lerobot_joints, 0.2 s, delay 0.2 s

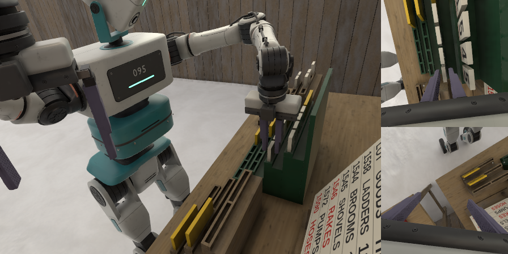R joints 147 57 -115 91 -59 114 -115, 390 -352 401, 0 0 -100, 52 86 0, 128. L joints 103 23 -100 83 100 -92 -24, 506 126 165, -2 10 -99, 99 14 0, 24. Torso joints 352. Base. Camera 740 -436 612, -59 62 -52, 77 63 -13
{"right_j1.pos": 147.4, "right_j2.pos": 56.8, "right_j3.pos": -114.7, "right_j4.pos": 91.1, "right_j5.pos": -59.0, "right_j6.pos": 113.8, "right_j7.pos": -114.6, "right_grip.pos": 100, "left_j1.pos": 102.6, "left_j2.pos": 23.0, "left_j3.pos": -100.2, "left_j4.pos": 82.7, "left_j5.pos": 100.0, "left_j6.pos": -91.9, "left_j7.pos": -23.6, "left_grip.pos": 19, "t1.pos": 352.4, "forward.pos": 0.0, "left.pos": 0.0, "turn_left.pos": 0.0}

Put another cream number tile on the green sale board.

{"right_j1.pos": 147.4, "right_j2.pos": 56.7, "right_j3.pos": -114.6, "right_j4.pos": 91.1, "right_j5.pos": -58.9, "right_j6.pos": 113.8, "right_j7.pos": -114.5, "right_grip.pos": 100, "left_j1.pos": 105.7, "left_j2.pos": 27.7, "left_j3.pos": -98.1, "left_j4.pos": 85.8, "left_j5.pos": 101.6, "left_j6.pos": -95.8, "left_j7.pos": -24.9, "left_grip.pos": 19, "t1.pos": 352.4, "forward.pos": 0.0, "left.pos": 0.0, "turn_left.pos": 0.0}
